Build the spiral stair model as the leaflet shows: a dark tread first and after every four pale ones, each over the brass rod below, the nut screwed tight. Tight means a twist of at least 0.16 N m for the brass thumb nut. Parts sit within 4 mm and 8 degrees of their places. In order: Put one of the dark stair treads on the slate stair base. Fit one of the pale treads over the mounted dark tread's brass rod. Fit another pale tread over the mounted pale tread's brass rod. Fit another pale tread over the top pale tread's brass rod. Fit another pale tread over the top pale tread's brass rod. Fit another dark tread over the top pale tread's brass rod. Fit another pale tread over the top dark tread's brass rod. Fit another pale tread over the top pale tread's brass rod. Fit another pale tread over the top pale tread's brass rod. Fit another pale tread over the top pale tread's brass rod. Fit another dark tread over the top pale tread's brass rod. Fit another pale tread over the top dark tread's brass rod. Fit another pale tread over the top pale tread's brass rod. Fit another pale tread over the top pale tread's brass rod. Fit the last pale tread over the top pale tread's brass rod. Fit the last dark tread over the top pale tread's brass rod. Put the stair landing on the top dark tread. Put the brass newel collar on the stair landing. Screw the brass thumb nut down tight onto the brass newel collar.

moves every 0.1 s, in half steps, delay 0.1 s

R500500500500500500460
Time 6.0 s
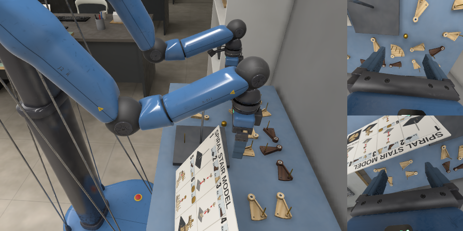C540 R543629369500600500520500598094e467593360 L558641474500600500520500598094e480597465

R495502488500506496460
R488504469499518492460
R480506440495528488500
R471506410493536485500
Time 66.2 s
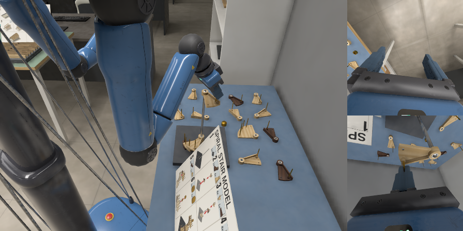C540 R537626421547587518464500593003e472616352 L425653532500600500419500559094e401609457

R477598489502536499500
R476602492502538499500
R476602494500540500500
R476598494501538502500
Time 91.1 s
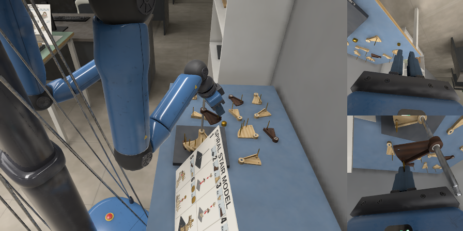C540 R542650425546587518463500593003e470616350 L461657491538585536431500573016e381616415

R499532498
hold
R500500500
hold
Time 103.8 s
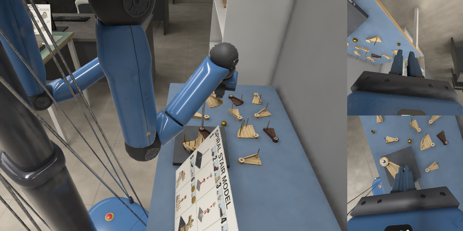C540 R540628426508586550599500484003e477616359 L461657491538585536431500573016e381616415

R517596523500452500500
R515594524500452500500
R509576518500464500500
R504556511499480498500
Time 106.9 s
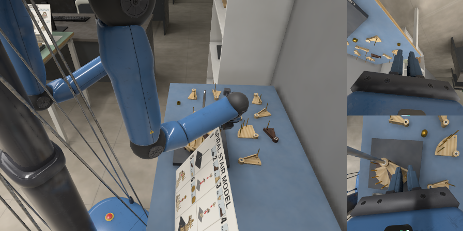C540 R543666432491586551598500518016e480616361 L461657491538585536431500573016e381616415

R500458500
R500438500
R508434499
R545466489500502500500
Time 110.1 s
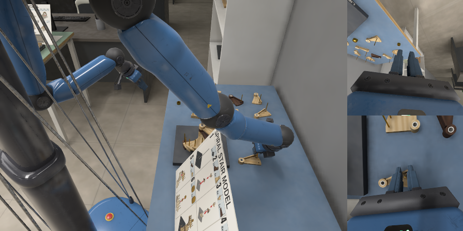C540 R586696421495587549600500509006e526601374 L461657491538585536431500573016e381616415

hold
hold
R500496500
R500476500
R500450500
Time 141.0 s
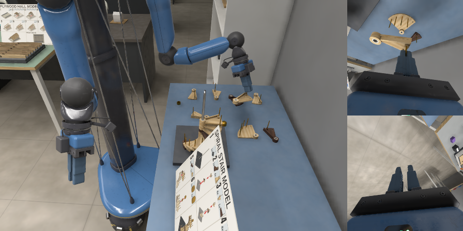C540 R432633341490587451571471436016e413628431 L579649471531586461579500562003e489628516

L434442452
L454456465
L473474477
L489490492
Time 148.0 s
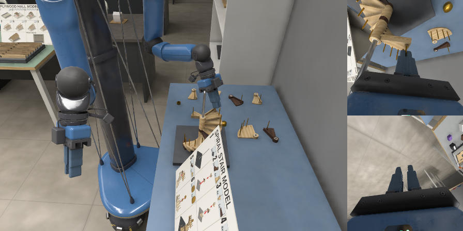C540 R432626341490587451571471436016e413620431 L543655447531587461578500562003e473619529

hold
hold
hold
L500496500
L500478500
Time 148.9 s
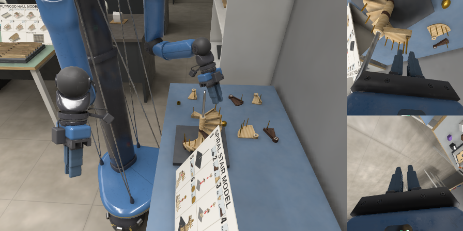C540 R432626341490587451571471436016e413620431 L544645447532586461577500564016e475620526

L583502538502462499500
L599528543502458499500
L601542540500462500500
L602550535500462500500
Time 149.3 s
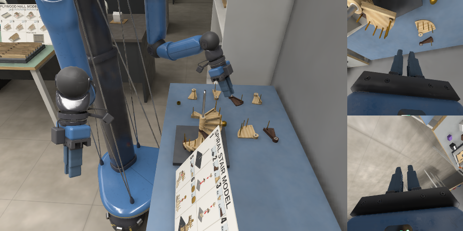C540 R432626341490587451571471436016e413620431 L561646455541587471557500582016e480620520

L599554530500462500500
L596560524499464498500
L595564521501464497500
L591568514502462499500
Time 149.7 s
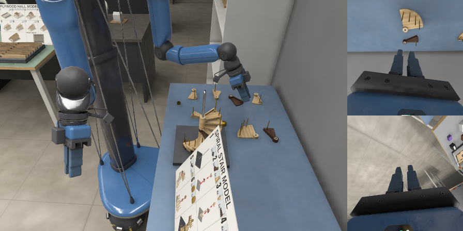C540 R432626341490587451571471436016e413620431 L583658461547587483532500595016e491620513

L587572509500464500500
L582578505500464500500
L575578499501464497500
L555566498501472497500
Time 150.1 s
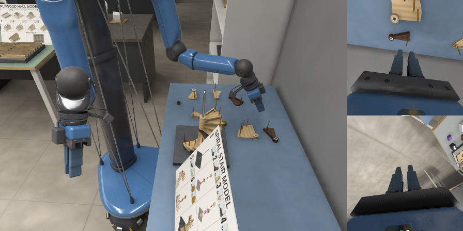C540 R432626341490587451571471436016e413620431 L602675463550587498505500600016e507616503

L532548498500480500500
L515526499
hold
hold
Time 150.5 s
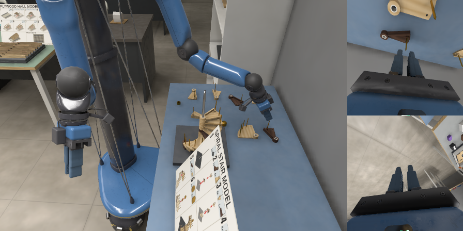C540 R433626341490587451571471436016e413620431 L609684463550587504492500600016e513613500

hold
L505514502500498500500
L514530502
L521544503
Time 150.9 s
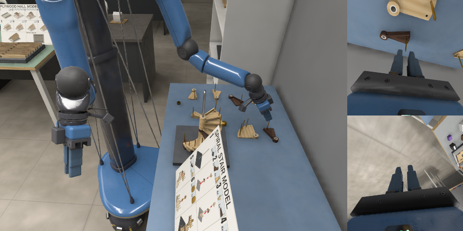C540 R432626341490587451571471436016e413620431 L610686463550587505492500600016e515612499

L523552502
L519540502
L510522502
L503510501
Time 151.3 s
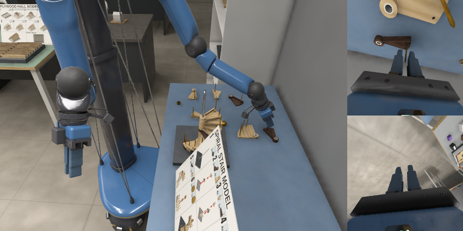C540 R433626341490587451571471436016e413620431 L614695463550587505491499600016e524607495

hold
hold
hold
L500500500500500500484
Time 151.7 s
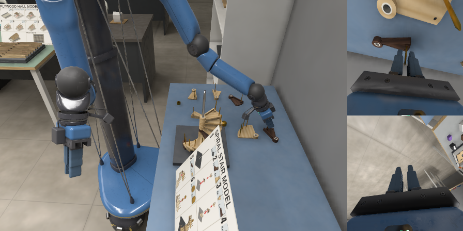C540 R432626341490587451571471436016e413620431 L614696463550587505491500600016e524607495

hold
hold
L500498500
L500496500
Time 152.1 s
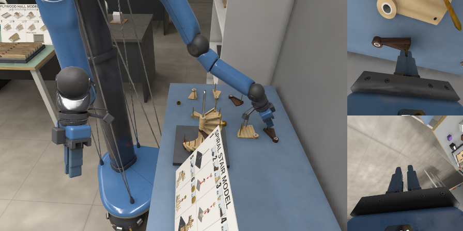C540 R432626341490587451571471436016e413620431 L615696463550587505491500600003e524607495

L500480500
L499460498
L491436482500506500500
L484420463500512500500
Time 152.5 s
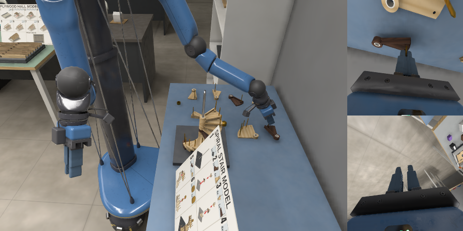C540 R433626341490587451571472436016e413620431 L614688462550587503493500600003e519610497

L478424442500518500500
L479438428500522500500
L484452439500520500500
L492466461500514500500
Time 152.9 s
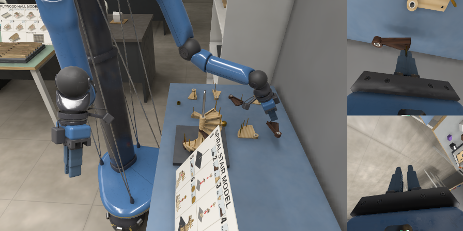C540 R432626341490587451571471435016e413620431 L609673448550587496508500600003e515611495

L498482481
hold
hold
hold
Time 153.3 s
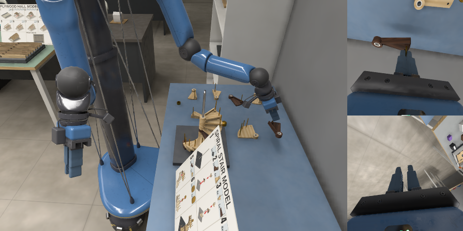C540 R432626341490587451571471436016e413620431 L609671446550587495511500599003e515611495

hold
B494501500
B484502501
B472503501
B462505502
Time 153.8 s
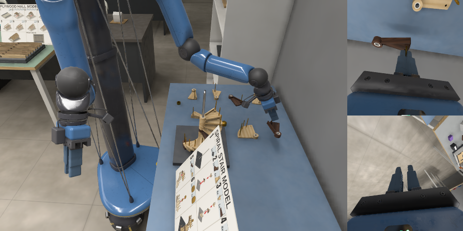C540 R431626343490587451571472436016e409620436 L607672449549587496510499599003e511611500

B452506502
B446507503
B441507503
B438508503
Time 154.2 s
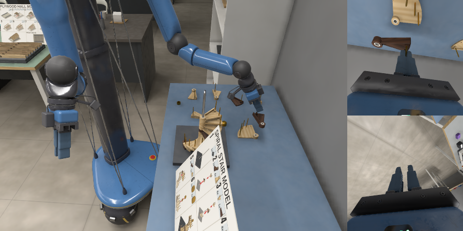C540 R416626361491587451572471436016e394620454 L592671468550587495510500600003e495611518

B437508503
B438508503
B441507503
B447507503
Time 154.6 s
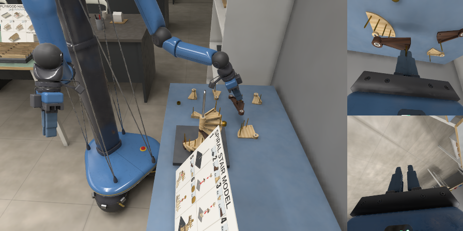C540 R398626382491587451572471437016e376620474 L573671490550587496509500600003e476611540

B455506502
R505502496 B464504502
B474503502
B485502501
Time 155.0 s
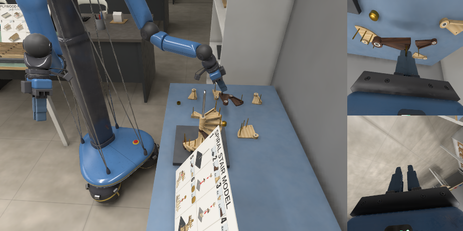C540 R386625397492586450573471438016e365620486 L560671506550586496508500600003e465611553

hold
hold
hold
hold
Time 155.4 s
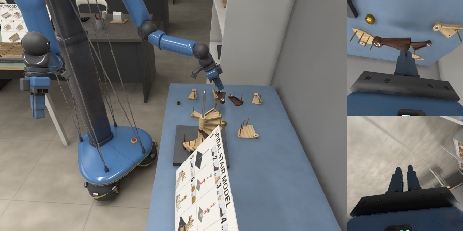C540 R385626398492587451573471437016e364620487 L559671507550587496508500600003e464611554

hold
hold
L498472496500504500500
L498446486500510500500
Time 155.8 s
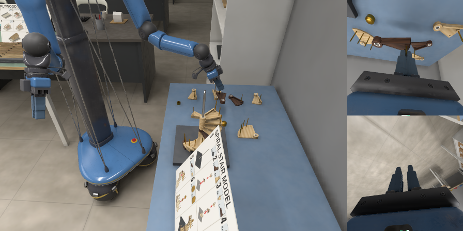C540 R385625398492587451573471437016e364620487 L559670508550587496508500600003e464611554

L495422465500518500500
L490408448500526500500
L486400434500530500500
L482404427500532500500
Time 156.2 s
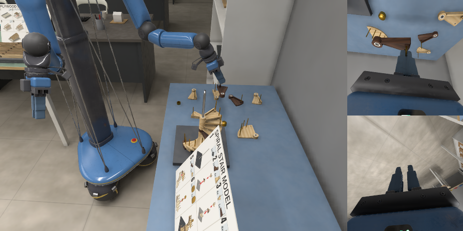C540 R386626398491587451573472437016e364620487 L557652499549587488524500597003e465610551

L481410419500532500500
L479416415500530500500
L477420410500528500500
L475424406500526500500
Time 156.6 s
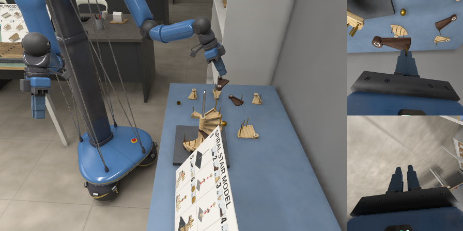C540 R385626398491587451573471437016e364620487 L553633480545586477546499589003e469604542

L472428405500526500500
L471432408498522501500
L474448424498512501500
L480468445
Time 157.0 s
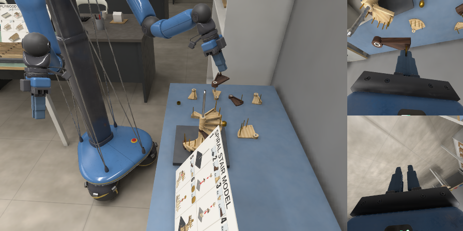C540 R385626398491587451573471437016e364620487 L547617460540586470561500579003e473596530

L488486473500502500500
hold
L501498502
L501498502
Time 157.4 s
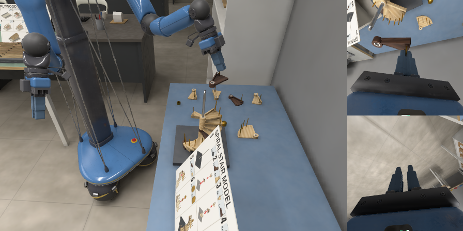C540 R385626398492587451573471437016e364620487 L545615454540586469562499578003e473594528

hold
hold
L485500496500498500500
L472502491
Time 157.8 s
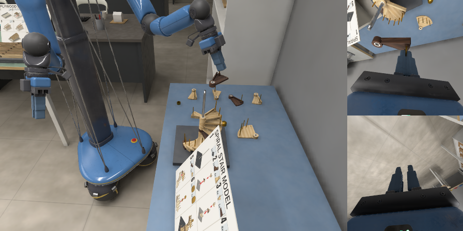C540 R385626398492587451573471437016e364620487 L545614454540586469562500579003e472595528

L471504489500498500500
L474508492
L482510495
L492510497
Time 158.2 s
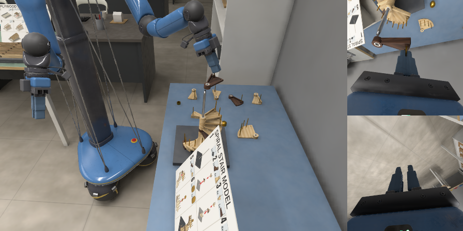C540 R385626398492587451573471437016e364620487 L538616452540587470561500579003e469596528

L497512499
L498514501
L498514501
L498512501
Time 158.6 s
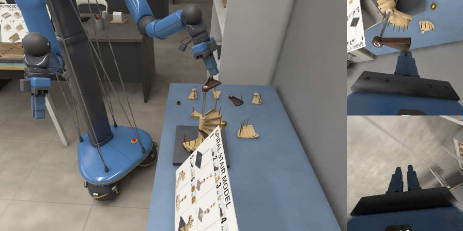C540 R385626398491587451573471437016e364620487 L538619452540587470561500579003e468597528

L500508500
hold
hold
hold
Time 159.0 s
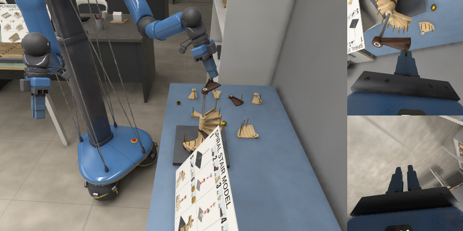C540 R385626398492587451573471437016e364620487 L538620452540587470561500579003e468597529

hold
L498510501
L498524501
L500548500
L500564500
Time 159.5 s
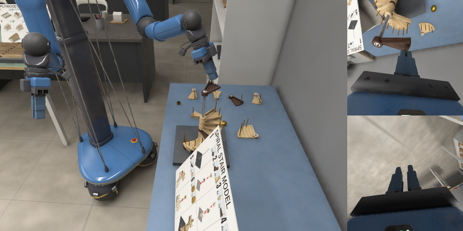C540 R385626398492587451573471437016e364620487 L538626452540587470561500579003e467599530

L500558500
L500540500
L498518501
L498504501
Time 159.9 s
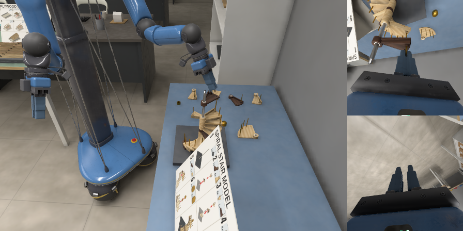C540 R385626398491587451573471437016e364620487 L538636452540586470561500579003e466600531

hold
hold
L498506501498498501500
L498512501
L498518501
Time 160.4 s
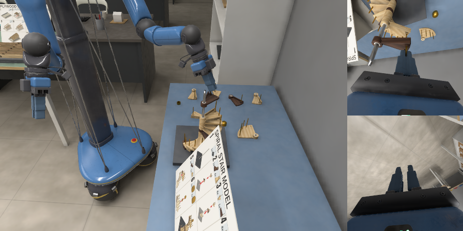C540 R385626398492587451573471437016e364620487 L538637452540586470560500580003e465601532

L500520500
L500530500
L500538500
L500542500
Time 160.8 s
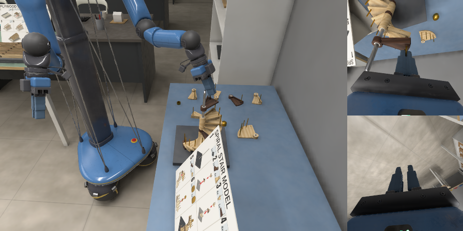C540 R385626398492587451573471437016e364620487 L538645452540586470560500580003e465602533

L502540499499502498500
L500530500
L500516500
hold
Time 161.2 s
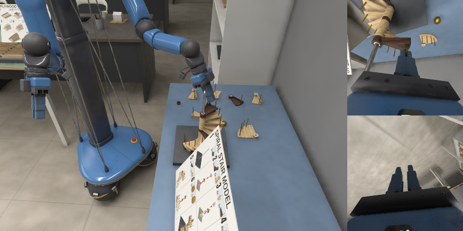C540 R385626398492587451573471437016e364620487 L538651452540586469561500579003e465602533

L500500500
hold
hold
L498500501500500500513
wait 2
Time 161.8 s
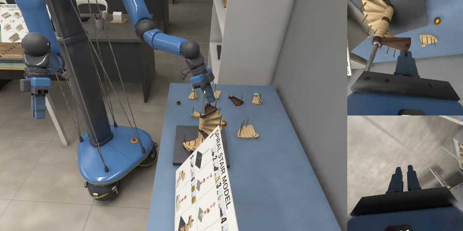C540 R385626398492587451573471437016e364620487 L538651452540586469561500580003e464602533

L500500500
hold
hold
L500488500
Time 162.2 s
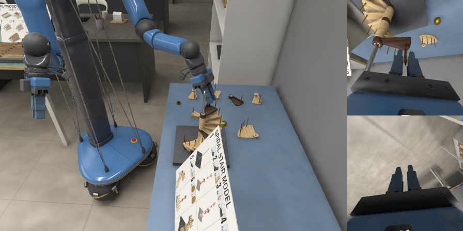C540 R385626398492587451573471437016e364620487 L538651452540586469561500579016e464602533

L500466500
L498446501501498502500
L499432503503494503500
L496448521505480506500
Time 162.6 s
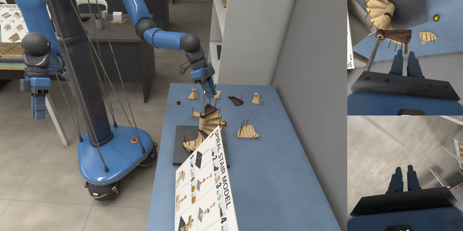C540 R385626398491587451573471437016e364620487 L538640452540587471559500581016e465601532

L489484553508458514500
L480520577508444518500
L478540582507442521500
L478556582505444522500
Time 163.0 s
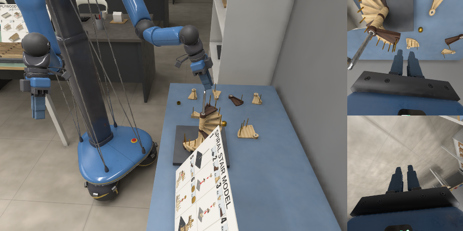C540 R385626398492587451573471437016e364620487 L534642467536593490526501597016e464603534

L475564577505446520500
L475570571503446521500
L473574563498446521500
L475580555496448520500
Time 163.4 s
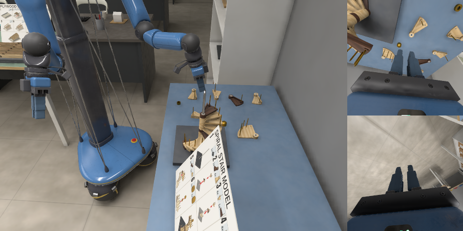C540 R385626398492587451573471437016e364620487 L529658483522597503484501599016e462607540

L475582546496448520500
L478586539493448519500
L481590531490448518500
L483580521491454515500
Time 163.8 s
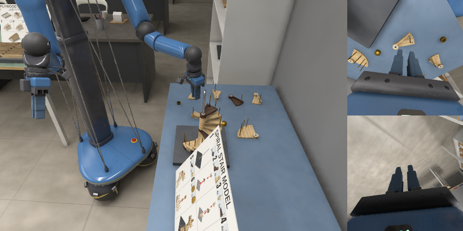C540 R385626398492587451573471437016e364620487 L524677491506600504446500584016e463608545

L489556509492464510500
L495532502494478507500
L496512502497490503500
hold
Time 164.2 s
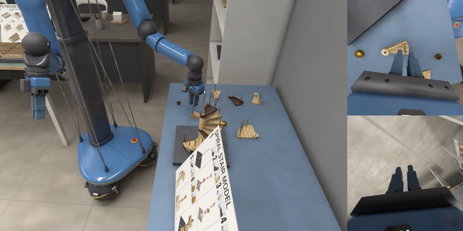C540 R385626398492587451573471437016e364620487 L522686493499600500431500572016e465608545

L500498500
hold
hold
L500516500500502500500
L500536500
